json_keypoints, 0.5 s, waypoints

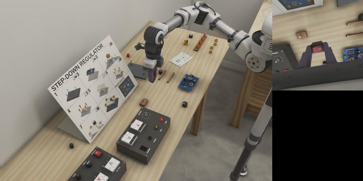R 602 321 128, 0 1 -100, 24 -97 -1, 31. Base. Camera 43 1054 930, 48 -53 -70, -76 -65 -4
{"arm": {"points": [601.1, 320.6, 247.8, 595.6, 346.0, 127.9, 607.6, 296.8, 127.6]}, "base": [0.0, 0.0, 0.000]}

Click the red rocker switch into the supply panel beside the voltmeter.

{"arm": {"points": [522.0, 446.9, 250.8, 526.1, 456.8, 130.9, 518.3, 438.4, 130.8]}, "base": [0.2, -0.3, 0.000]}
